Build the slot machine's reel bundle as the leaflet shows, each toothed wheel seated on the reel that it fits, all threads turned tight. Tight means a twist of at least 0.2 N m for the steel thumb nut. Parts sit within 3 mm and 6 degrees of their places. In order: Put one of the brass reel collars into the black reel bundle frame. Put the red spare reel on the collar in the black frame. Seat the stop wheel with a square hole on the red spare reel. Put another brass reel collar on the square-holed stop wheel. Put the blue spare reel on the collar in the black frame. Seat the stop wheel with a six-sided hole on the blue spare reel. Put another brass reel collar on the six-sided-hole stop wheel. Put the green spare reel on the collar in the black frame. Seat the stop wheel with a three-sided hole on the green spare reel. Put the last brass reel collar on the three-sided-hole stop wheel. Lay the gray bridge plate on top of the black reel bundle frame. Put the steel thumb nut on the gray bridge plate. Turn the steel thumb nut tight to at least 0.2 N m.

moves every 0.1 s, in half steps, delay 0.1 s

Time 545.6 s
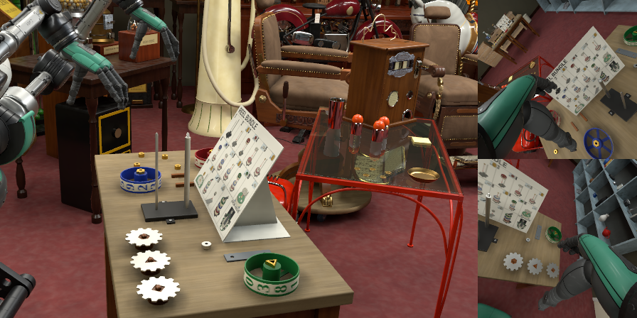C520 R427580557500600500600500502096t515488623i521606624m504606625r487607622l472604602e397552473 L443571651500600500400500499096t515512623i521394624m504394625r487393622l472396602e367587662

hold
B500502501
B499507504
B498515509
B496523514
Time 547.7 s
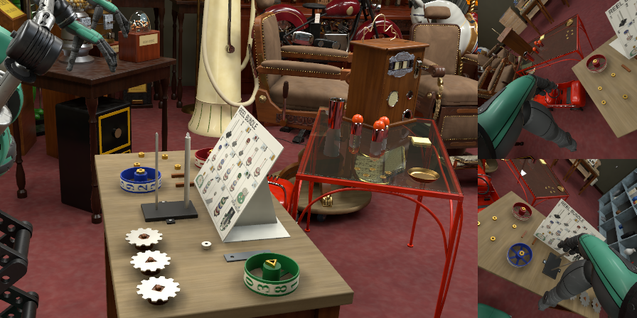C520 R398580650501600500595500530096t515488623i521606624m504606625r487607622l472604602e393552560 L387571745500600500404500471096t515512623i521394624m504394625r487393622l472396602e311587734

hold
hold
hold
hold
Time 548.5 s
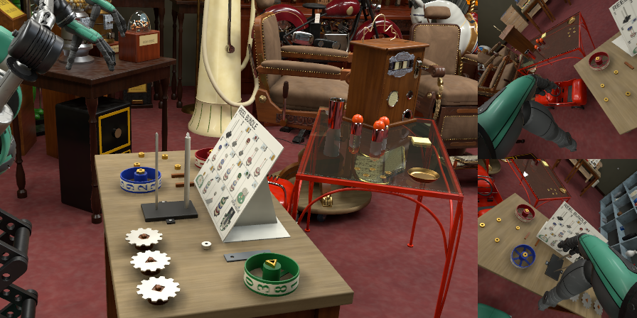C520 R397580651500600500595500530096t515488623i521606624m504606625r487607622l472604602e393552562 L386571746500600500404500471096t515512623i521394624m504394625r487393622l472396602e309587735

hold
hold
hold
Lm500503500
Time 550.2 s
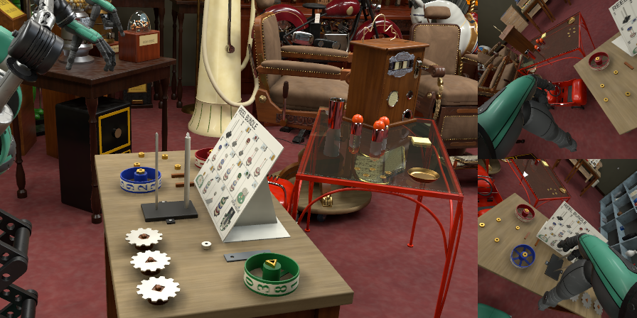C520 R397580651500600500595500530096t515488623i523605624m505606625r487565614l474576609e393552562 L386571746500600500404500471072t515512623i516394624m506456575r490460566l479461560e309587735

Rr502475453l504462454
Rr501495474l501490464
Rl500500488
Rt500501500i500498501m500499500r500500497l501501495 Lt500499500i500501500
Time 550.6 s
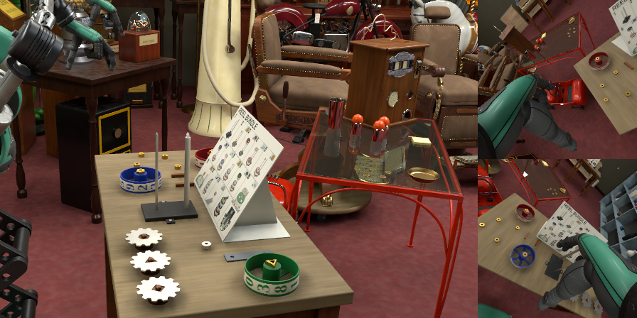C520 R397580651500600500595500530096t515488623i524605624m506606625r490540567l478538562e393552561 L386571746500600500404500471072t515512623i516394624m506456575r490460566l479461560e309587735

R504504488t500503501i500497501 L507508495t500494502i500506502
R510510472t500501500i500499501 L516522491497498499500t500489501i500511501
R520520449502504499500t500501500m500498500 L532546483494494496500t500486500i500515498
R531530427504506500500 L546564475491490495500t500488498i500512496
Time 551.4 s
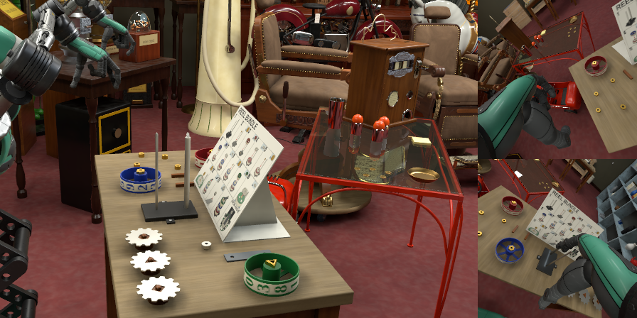C520 R407591627501600506597498524096t515490623i524602625m506604625r490540566l479539560e398562536 L401592737505600492408501462033t516487612i516422609m506456575r490460566l479461560e308595737

R545550409506510500500e495562401 L560590467488488492500t500496495i500499500
R545552409508512499500e486568405 L560588467488488492500t500493498i501506498m500500498r500500499l500500499
R545554409508512499500e478574408 L560588467491488493500t500497498i500502500m501500500r500501500l501500500
R545554409508512499500 L560590467491490493500t501495498i501505498m500500499r500500499l500500499
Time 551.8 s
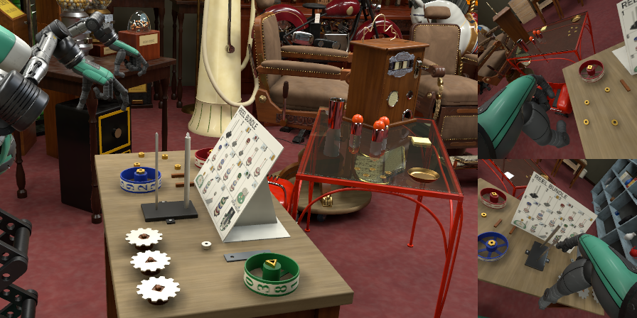C520 R417602609502599512599496517096t515490623i524602625m506604625r490540566l479539560e395577515 L413611730510598484411502454025t516481607i516426607m506456574r490460565l479461559e309598737

R546554411508514499500 L560588467491490493500t501502499i500498500m500500501r500500501l500500501
R547556412510514498500 L560590467489488494500t500502500
R547556412510514498500 L561588469488488492500
R547556412510514498500 L563588468490488491500l501500500e536498499
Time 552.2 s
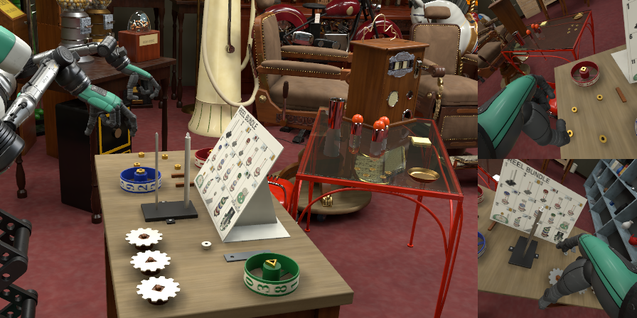C520 R427613591504598519600494507096t515490623i524602625m506604625r490540566l479539560e386594499 L426629723516596478415502447027t516482607i516424607m506456574r490460566l478461560e314600738

R546556411508514499500 L560588467490488491500i500499501
R546558411508514499500 L560588467491488493500
R546558411510514498500 L561590469491488493500
R547558412510516498500 L563588468490488491500
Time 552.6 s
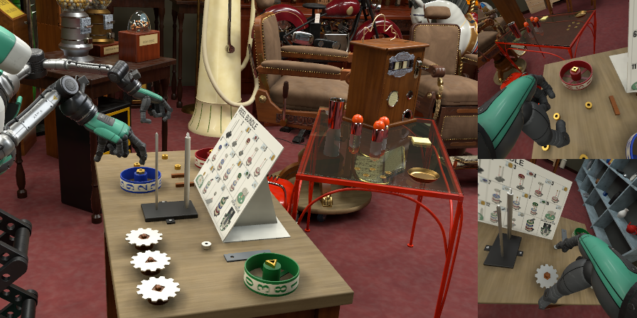C520 R436625574507596525600494497096t515490623i524602625m506604625r490540566l479539560e371610490 L438647716522594472420501441028t516483607i516423608m506456574r490460566l479461560e325600737

R547556412510516498500e429556483 L561588469490488491500e564510487
R547556412510514498500 L561588469491490493500e567512484
R547556412512514497500 L556578473491490493500e566520482
R546558411510514498500 L547566477493490494500e555520482
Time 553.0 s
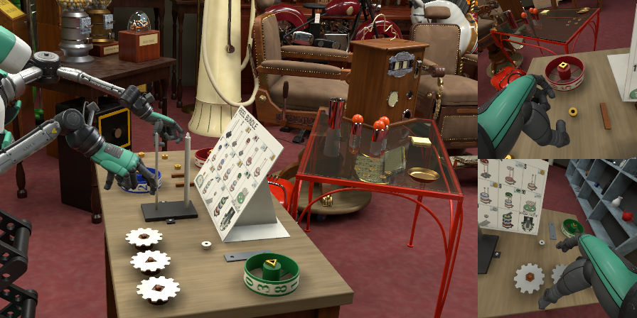C520 R446636556511594532599493487096t515490623i524602625m506604625r490540566l479539560e357620488 L450665710528590467424500435028t516483607i516423608m506456574r490460566l479461560e338603734

R546556411510514498500 L535548484495492493500
R546554411510514498500 L525532488496494495500
R545558413510514498500 L513518495
R545556413510516498500e486512501
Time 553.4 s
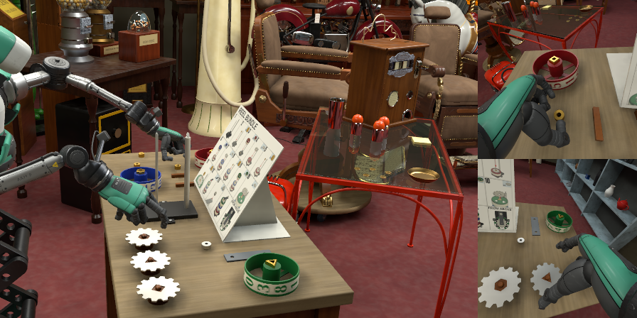C520 R456648538514591538597494477096t515490623i524602625m506604625r490540566l479539560e350623487 L456673707532588465427499432028t516483607i516423608m506456574r490460566l479461560e344606732

R545556413512516497500e494510502 L501500502
R546554415512514497500e503504501
R541550424509512496500e509500501 L500500500
R535542437507512497500e511498500
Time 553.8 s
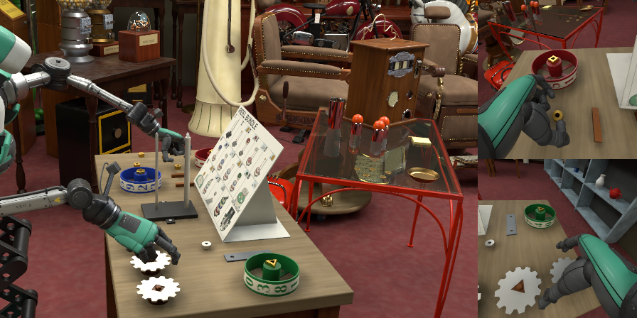C520 R466659521519588543594495468096t515490623i524602625m506604625r490540566l479539560e350624488 L456673707532588465427500432028t516483607i516423608m506456574r490460566l479461560e344606732

R526530453506510498500e511498500
R519520467504506499500e511498500
R510510481
hold
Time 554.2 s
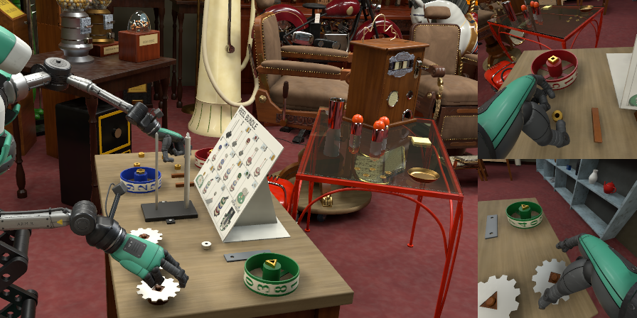C520 R470664514522587545593496463096t515490623i524602625m506604625r490540566l479539560e352623488 L456673707532588465427500432028t516483607i516423608m506456574r490460566l479461560e344606732

hold
hold
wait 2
L496510500t501496500i500504500
L494520500t501495500i500505500
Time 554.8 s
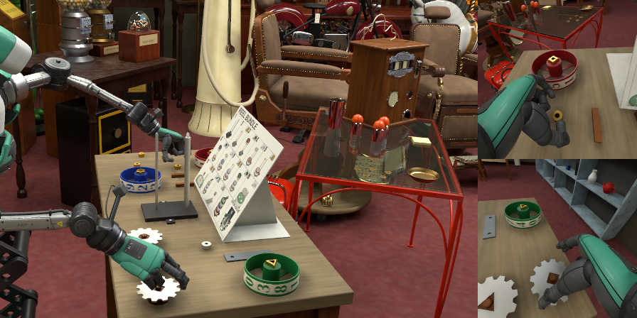C520 R470664514522587545593495463096t515490623i524602625m506604625r490540566l479539560e352623488 L456673707532588465427500432027t516482607i516424608m506456574r490460566l479461560e344606732

L494530500t501496500i500503500
L496530501t500498499i500502499m500500499r500500499l500500499
L497526499t500501500i500502500m500501500
L498518501t499502500i500501500m500501500
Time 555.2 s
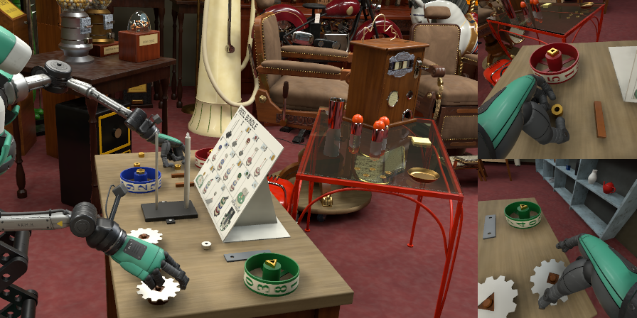C520 R470664514522587545593495463096t515490623i524602625m506604625r490540566l479539560e352623488 L455679707532588465427500432021t517478606i517428607m506456574r490460566l479461559e344609732

Lt500498499i501505499m500500499r500500499l500500499
L500504500t500499500i500501500m500499500r500500501l500500501
Lt501496499i501504499m500500499r500500499l500500499
Lt501497501i500503501m500500501r500500501l500500501
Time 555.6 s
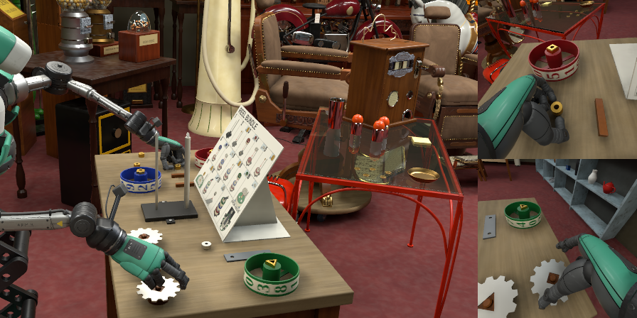C520 R470664514522587545593495463096t515490623i524602625m506604625r490540566l479539560e352623488 L455681707532588465427500432019t517477606i517431607m506456574r490460566l479461559e345610732

Lt501491501i501509501
Lt501490501i501510501
Lt500490500i500505500
Lt500498499i500501499
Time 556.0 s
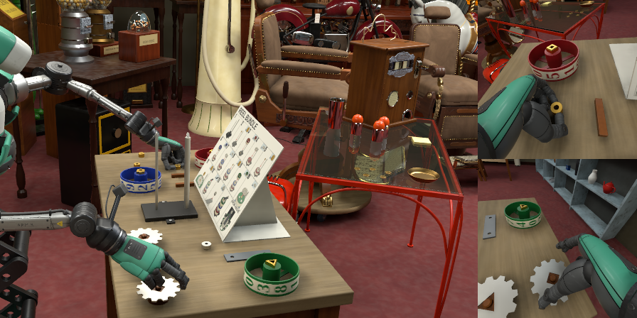C520 R470664514522587545593495463096t515490623i524602625m506604625r490540566l479539560e352623488 L455681707532588465427500432007t517470608i518438609m506457574r490460566l478461560e345610732

Lt500502498i501504497m500500499r500500499l500500499
Lt500500497i501508496m500500497r500500497l501500497
Lt500497497i501509496
Lt500495497i501506497m500500497r500500497
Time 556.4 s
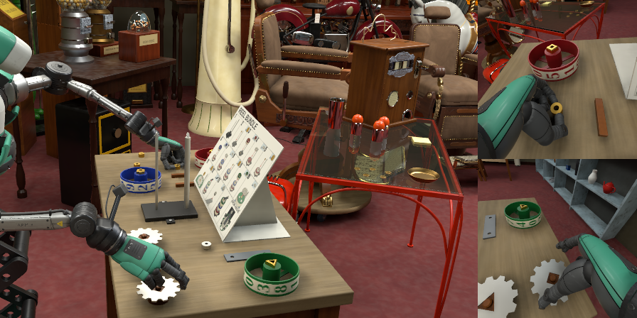C520 R470664514522587545593495463096t515490623i524602625m506604625r490540566l479539560e352623488 L455681707532588465427500432008t518471606i518439608m506457572r490460564l479461557e345610732

Lt501493497i502509496m500500497r500500497l501500497
Lt500493497m500500497
Lt500494497i502510496m500500497r500500497
Lm500500497r500500497l500500498
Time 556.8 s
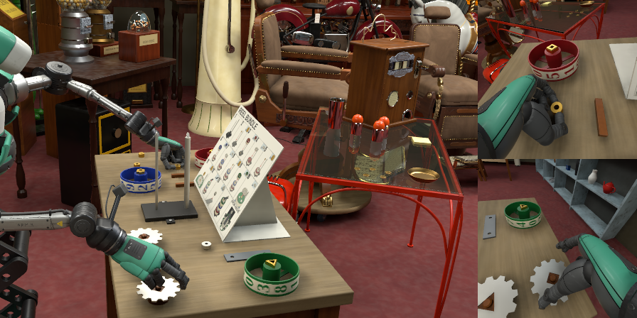C520 R470664514522587545593495463096t515490623i524602625m506604625r490540566l479539560e352623488 L455681707532588465427500432007t518470607i519439608m506457568r490460561l479461555e345610732

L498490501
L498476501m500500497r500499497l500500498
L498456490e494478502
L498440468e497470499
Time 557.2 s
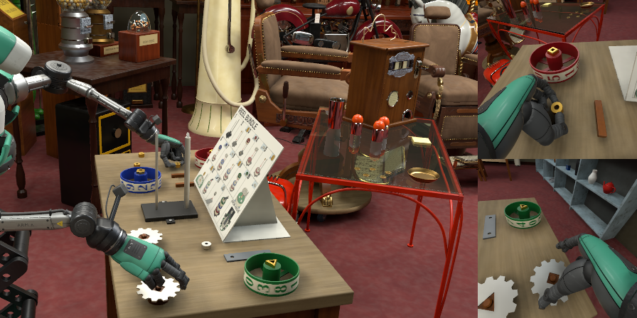C520 R470664514522587545593495463096t515490623i524602625m506604625r490540566l479539560e352623488 L455676706532588465427500432007t518470607i519439609m506456565r491460557l479461552e344608732

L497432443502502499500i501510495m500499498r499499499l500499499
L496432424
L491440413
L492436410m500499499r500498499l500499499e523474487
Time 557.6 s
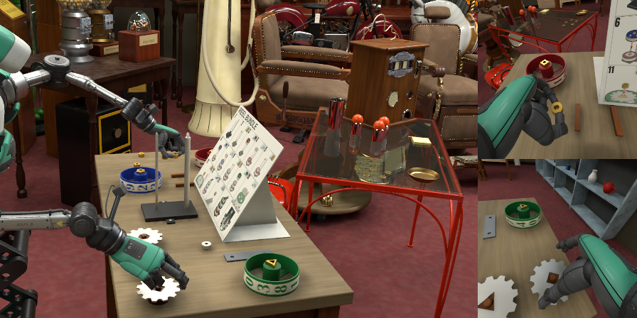C520 R470664514522587545593495463096t515490623i524602625m506604625r490540566l479539560e352623488 L454663692532588466426501432007t518470607i518439609m506456563r490459557l479460552e345603731

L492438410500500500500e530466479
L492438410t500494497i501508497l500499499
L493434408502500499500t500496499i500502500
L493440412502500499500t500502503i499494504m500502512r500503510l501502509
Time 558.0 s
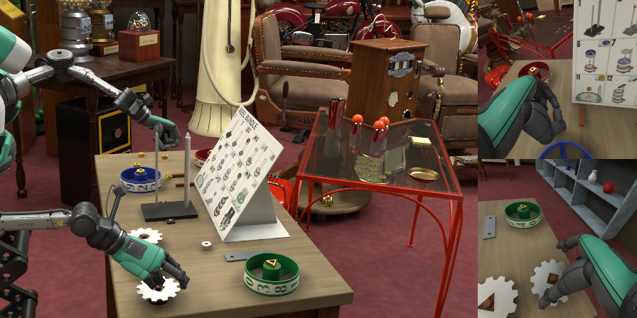C520 R470664514522587545593495463096t515490623i524602625m506604625r490540566l479539560e352623488 L452651674533588467427501432000t518463603i520449604m506455562r490457556l478458551e352596727

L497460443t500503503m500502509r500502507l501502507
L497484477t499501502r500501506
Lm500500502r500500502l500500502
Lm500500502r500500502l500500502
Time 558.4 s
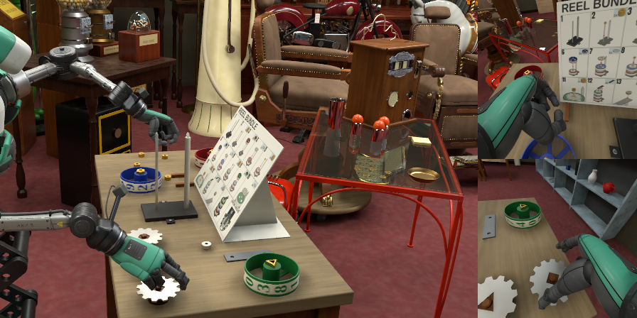C520 R470664514522587545593495463096t515490623i524602625m506604625r490540566l479539560e352623488 L451645667533589467427502432000t517464606i519443608m506457571r490459564l479461558e355594724

Lt500499500m500500502r500500502
Lm500499502
L497500503t500504500i499496499r500500501
L486504514t500509500i499490499
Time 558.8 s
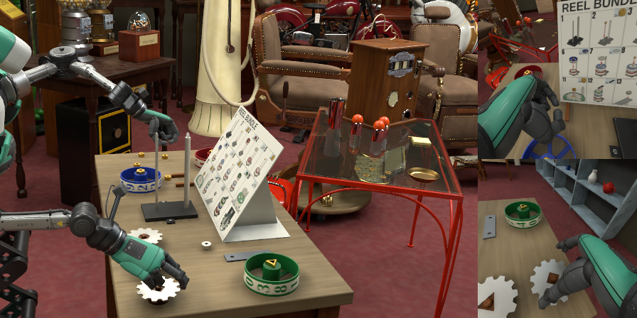C520 R470664514522587545593495463096t515490623i524602625m506604625r490540566l479539560e352623488 L451645667533589467427502432000t517464606i519442608m506456574r490459566l479461559e354594724

L473510530t499515500i498485499
L458520551t498515501i498485500
L445528567
L435536575498500501500t499505500e412524544
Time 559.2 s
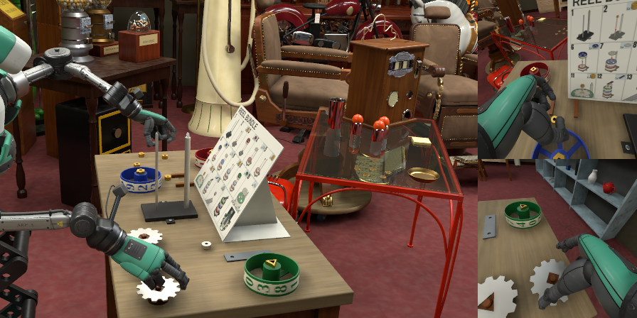C520 R470664514522587545593495463096t515490623i524602625m506604625r490540566l479539560e352623488 L444649676533588467427502432025t516481607i516425607m506456574r490460566l479461559e344598731

L433540576e407522537
L435546575499500503500e407530531
L436552573499500503500t501501500e406536524
L440560571e412538516
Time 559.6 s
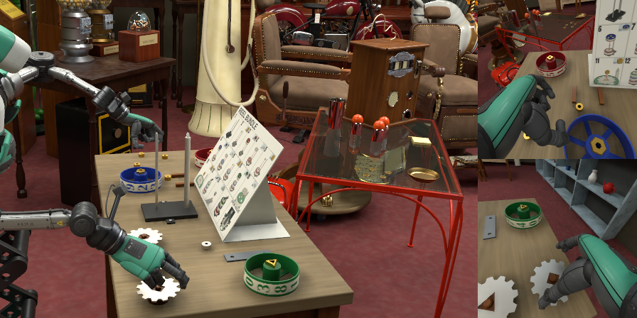C520 R470664514522587545593495463096t515490623i524602625m506604625r490540566l479539560e352623488 L430658692532588466427501432027t516482606i516424607m506456574r490460566l479461559e325604737

L444560565e418534509
L454556553e435522504
L464550540
L478534526498500501500
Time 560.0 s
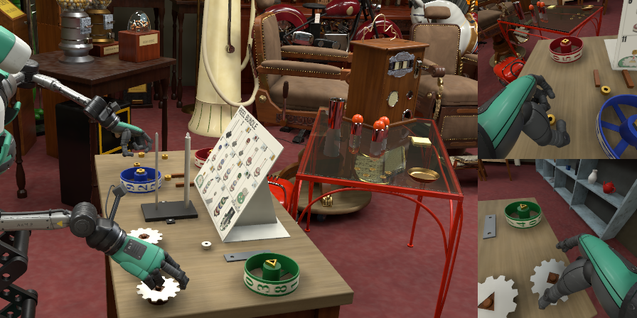C520 R470664514522587545593495463096t515490623i524602625m506604625r490540566l479539560e352623488 L421670703533588466427501432028t516483607i516424607m506456574r490460566l479461559e311609739

L485524517
hold
L497504503
hold
